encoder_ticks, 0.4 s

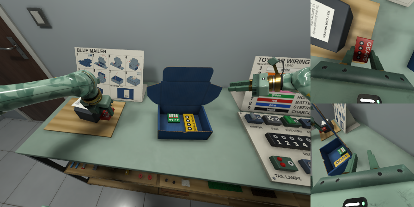R joints 73 51 -57 66 145 -74 -47, 645 -283 990, 36 79 -49, 91 -42 -1, 31. L joints 86 63 -86 115 99 -93 82, 487 297 890, 20 0 -98, 1 -100 0, 44. Torso joints 282. Base. Head 8 46. Camera 169 12 1319, 69 10 -72, 14 -99 0
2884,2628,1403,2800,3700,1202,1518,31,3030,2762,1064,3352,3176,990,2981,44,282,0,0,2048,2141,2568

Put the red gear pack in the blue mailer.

2884,2628,1403,2799,3700,1202,1518,31,3118,2659,1054,3388,3267,880,3182,39,282,0,0,2048,2141,2568
